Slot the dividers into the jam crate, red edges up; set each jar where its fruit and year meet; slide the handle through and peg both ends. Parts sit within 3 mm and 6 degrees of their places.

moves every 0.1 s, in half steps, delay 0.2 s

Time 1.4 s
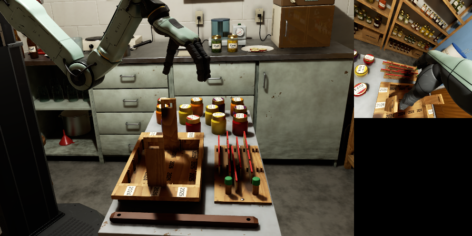C523 R505564490500600500585500448115t519487648i527625649m505626650r484626645e422569520

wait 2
Ri501500500m501500500r500488501
Ri502500500m502500500r500451492
Ri503500500m502500500r502430465
Rm502500500r503441438
Rr504473445
hold
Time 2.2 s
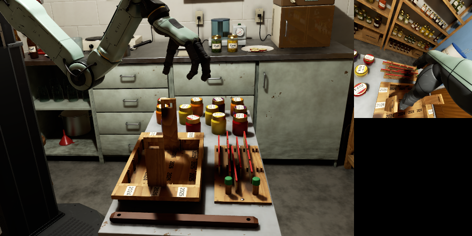C523 R505564490500600500585500448115t519487648i529625649m507626650r483576635e422569520

Rr500500491
hold
R500496500
R500484500e500484500
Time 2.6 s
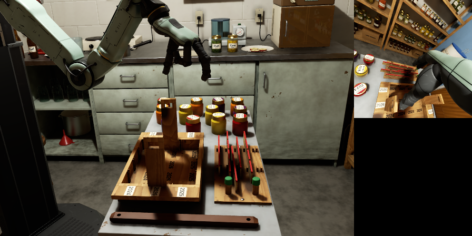C523 R505564490500600500585500448115t519487647i530625649m508626650r487549581e422569520

R500468500e500468500
R500456500e500458500
R500448500e504454497
R500450500e504454497
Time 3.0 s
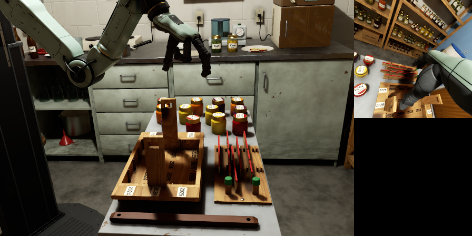C523 R505559490500600500585500448115t519487647i530625649m508626650r487549580e422563520

R500458500e500460500
R500460500e500460500
R500460500e500460500
R500460500e500460500
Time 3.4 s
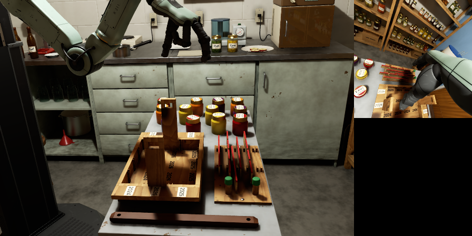C523 R505549490500600500585500448115t519487647i530625649m508626650r487549580e422556520

R500462500e498462499
R500464500e497462501
R500470500e495466502
R500484500e495478502
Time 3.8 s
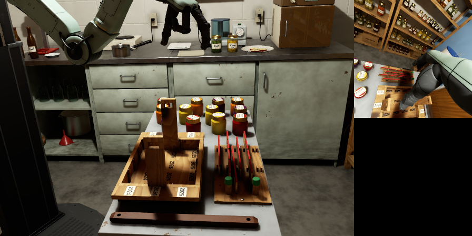C523 R505539490500600500585500448115t519487647i530625649m508626650r487549580e422545520

hold
hold
hold
hold
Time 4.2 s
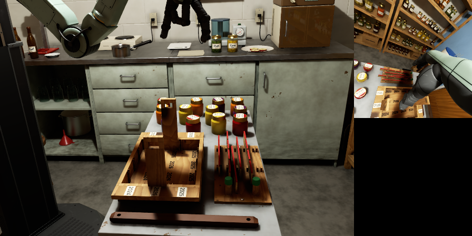C523 R505536490500600500585500448115t519487647i530625649m508626650r487549580e421542520

hold
B500500497
B500500489
B500500478
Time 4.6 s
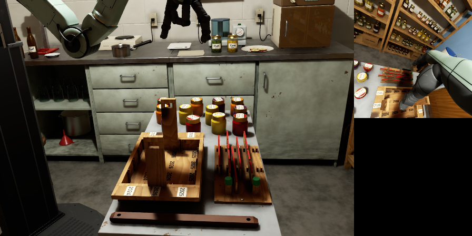C523 R505536489500600500585500448115t519487647i530625649m508626650r487549580e422542520

R497500496 B500500468
B500500459
B500500452
R499498497 B500500446
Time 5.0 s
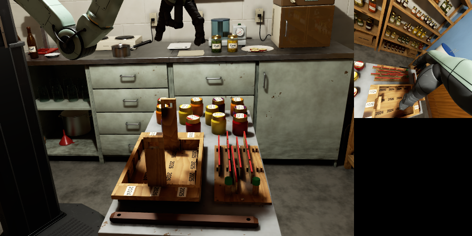C523 R500536477500600500581500441115t519487647i530625649m508626650r487549580e419542515

B500500442
B500500439
B500500439
B500500440
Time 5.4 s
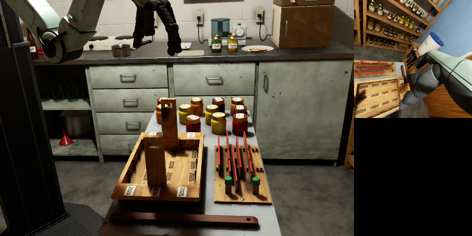C523 R481536446500600500568500427115t519487647i530625649m508626650r487549580e409542499

B500500443
B500500448
B500500455
B500500463
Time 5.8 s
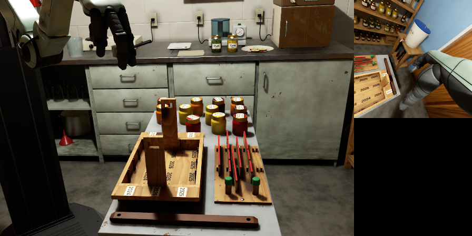C523 R463536425500600500556500417115t519487647i530625649m508626650r487549580e401542489

R501500503 B500500472
B500500482
R503500504
R504500502 B506500499
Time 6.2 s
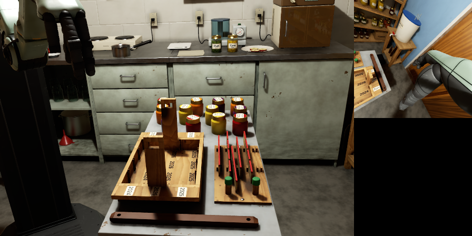C523 R448536412500600500546500411115t519487647i530625649m508626650r487549580e392542482

B517500501
B529500501
B539500500
B547500500
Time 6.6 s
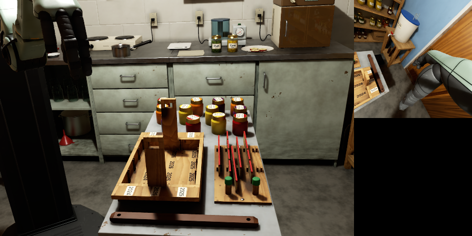C523 R450535409500600499546499411115t519487647i530625649m508626650r487549580e394542479

B552500500
B554500501
B552500501
B547500500
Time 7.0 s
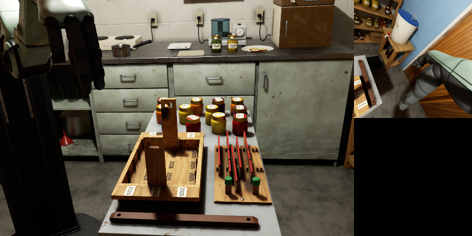C523 R461536386500600500546500411115t519487647i530625649m508626650r487549580e406542456

B538500500
B528500500
B516500500
B506500501
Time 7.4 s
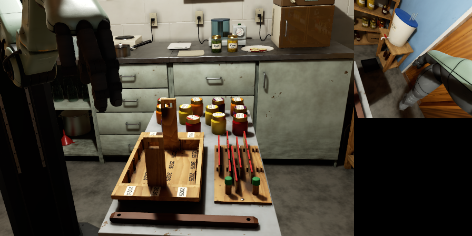C523 R469537371500600500546501411115t519487647i530625649m508626650r487549580e413542442

B500500507
B499500516
B500500526
R504502500 B500500534
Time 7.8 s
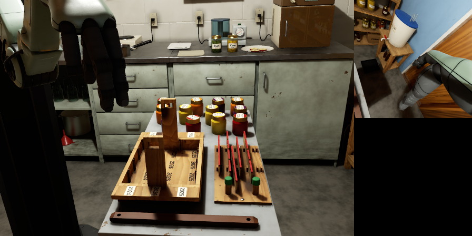C523 R473536372500600500548500412115t519487647i530625649m508626650r487549580e416542440

B500500542
B500500548
R500498504 B500500554
B500500558
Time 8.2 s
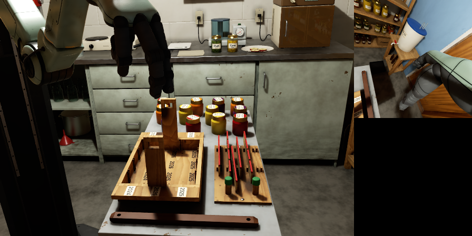C523 R488537385500600500557500418115t519487647i530625649m508626650r487549580e422542445

B500500562
B500500563
B500500563
R499498502 B500500562
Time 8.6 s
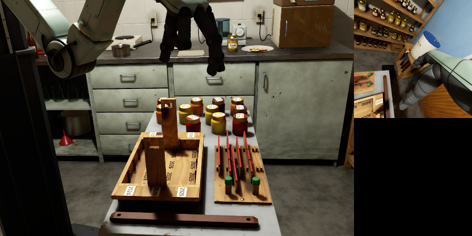C523 R508536411500600500571500430115t519487647i530625649m508626650r487549580e433542457

B500500560
B500500556
B500500551
R499500497 B500500545
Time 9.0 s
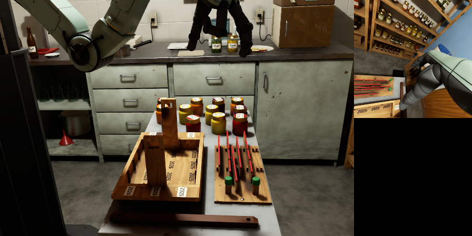C523 R525536441500600500583500445115t519487647i530625649m508626650r487549580e442542473

B500500538
B500500530
B500500521
R499500497 B500500512
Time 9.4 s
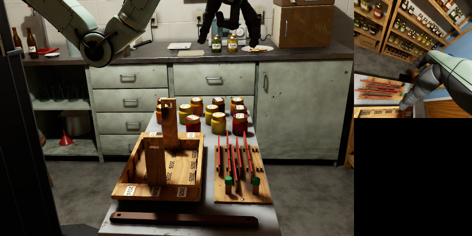C523 R533536465500600500590500457115t519487647i530625649m508626650r487549580e447542486

R500500496
hold
R498500499
hold
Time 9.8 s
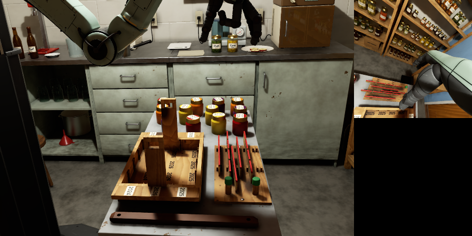C523 R534536468500600500591500459115t519487647i530625649m508626650r487549580e447542488

hold
hold
R500500487t500503501i500495501m500497500
R501500469500498500500t500506501i500491501m500494500
